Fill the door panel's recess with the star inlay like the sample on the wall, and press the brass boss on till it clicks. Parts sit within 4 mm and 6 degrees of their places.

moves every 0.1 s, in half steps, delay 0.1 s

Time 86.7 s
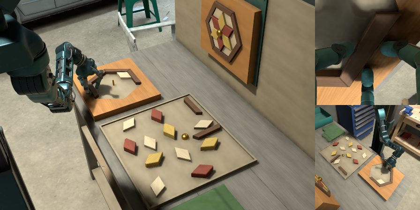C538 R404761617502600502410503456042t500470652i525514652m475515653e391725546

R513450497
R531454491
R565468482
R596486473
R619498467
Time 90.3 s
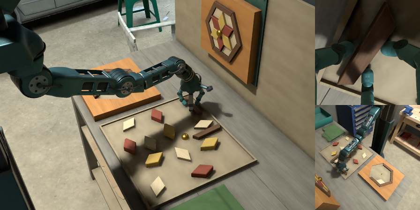C538 R522767584500600500411500454042t500471652i525514652m475515653e454700537

Rt500505500i496498500
Rt500501500i499499500m501499500
Rt500504499i495497498m505497498
Rt500507497i491495496m508495496
R500496500
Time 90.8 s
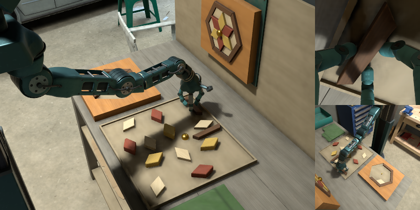C538 R522767584500600500411500454033t500475653i521512652m480512652e454700537

R500480500t500508498i494496498
R498462501i496498499m505497499
R488440504500506500500t500508497i497498499m504497499
R470430513500514500500i497498499m504497499
R438442528500528500500
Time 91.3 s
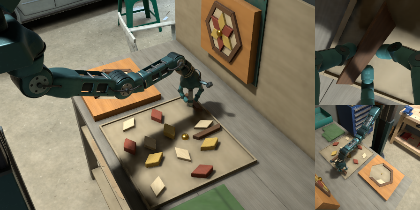C538 R521758585500600500410500457028t500475653i518511651m482510651e452703537

R407466540500540500500i497497499m503496498
R387486550500550500500i497497499m503496498
R380496554498554501500i498497499m503496498
R378500555498554501500i498497498m503496498
R378502552497554500500i498496498m503496498
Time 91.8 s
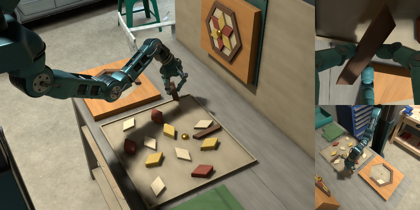C538 R495751596500600501400500494028t500475653i518511651m482510651e436710546

R379502554497554500500i498496499m502495499
R379500554500554500500i498496499m502495499
R379498554500554500500i499496499m502495499
R383502551498552501500i499496499m502495498
R399504543498546501500i499496499m502495498
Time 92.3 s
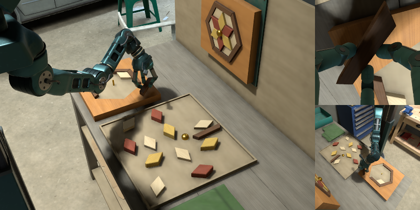C538 R464751610501600500409501541029t500475653i518511651m482510652e421705559

R420510534500538500500i499496499m502495498
R450522521501524502500i499496499m502495499
R477530510501510502500i499496499m501495499
R496524501i500496499m501495499
Ri500496499m502494498
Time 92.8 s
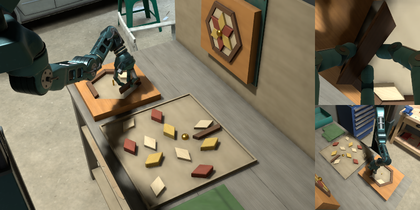C538 R449756616501600499421501561029t500475652i518511651m482510652e416699564

Ri500495499m502495498
R500500500t500509497i500495500m502495499
Ri500495500m501495499
Ri499495499m501495499
R500500503498500497500i499495499m502495499
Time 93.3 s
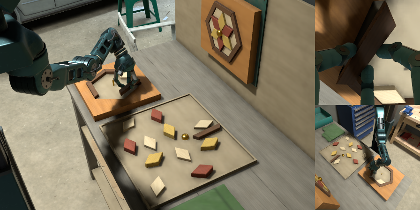C538 R449757616501600499421501561029t500475653i519511652m482510652e416699564

R498502504496500495500i499495499m502495499
R498508504496500495500i500495499m502495499
R500514503i500495499m502495498
R500514503i500495499m502495498
R501512504i500495499m502495498
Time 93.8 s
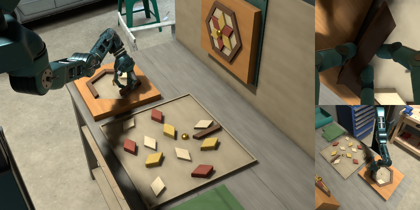C538 R449759617504600497421505561029t500475653i519511652m482510652e415695566

R500512503i500495499m501495499
R501514502500498500500i500495499m501495499
R507510499500492500500i500495499m501495499
R515506496500486500500i500495499m502495499
R513502495i500495499m502495499
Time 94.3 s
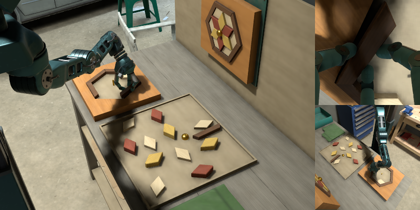C538 R450762617504600497419504558029t500475653i519511652m482510652e416695566

R506500498500496500500i500495499m502495499
R502500499i500495499m502494498
Ri499495499m502495498
Ri499495499m502495498
Rt500506497i500496499m501496498
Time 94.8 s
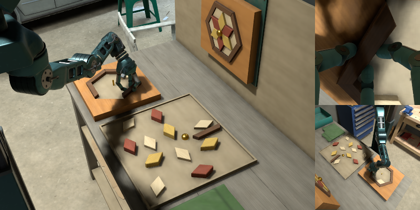C538 R451762617504600497417504555029t500475653i519511652m482510652e416697565

Rt500502499i500499500m500499500
Rt500499500i501500500m500500501
Rt500499500i501501500m499501500
Rt500498500i502501500m498501500
Rt500498500i503502500m497501500
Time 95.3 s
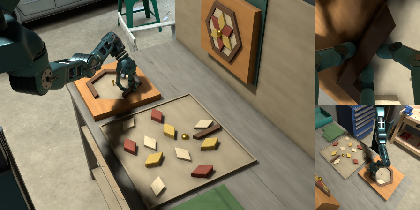C538 R451762617504600497417504555031t500473653i520511651m481511652e416697565

Rt500497500i504502500m496502500
Rt500498500i504502500m496502500
hold
Ri501500500m499500500
hold
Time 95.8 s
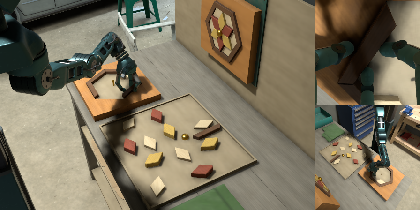C538 R452762617504600497417505555040t500470653i524514652m476514652e416697565

Rm499500500
Ri501500501
Rm498501501
hold
R500496500t500498500i503502500m497502500
R500482500t500492500i508504500m492504500
R502464499t500492500i508505500m492505500
R509452493500498500500
R524450482500496500500
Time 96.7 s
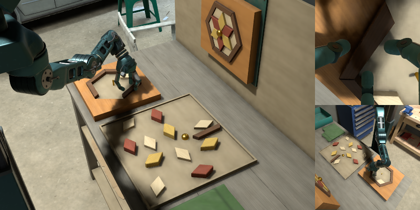C538 R452757617504600498417504555058t500463653i532518653m468518653e416699564

R550466461501490502500t500499500
R574486442500486503500
R593498427498484501500
R602498423500484500500
R602500420501484502500
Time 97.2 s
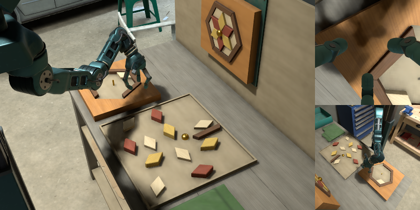C538 R468751604503600498411503546061t500461653i533519653m466519653e425710553

R602500420501482502500
R602500420498482501500
R602500420500482500500
R602500420500482500500
R602500420500482500500
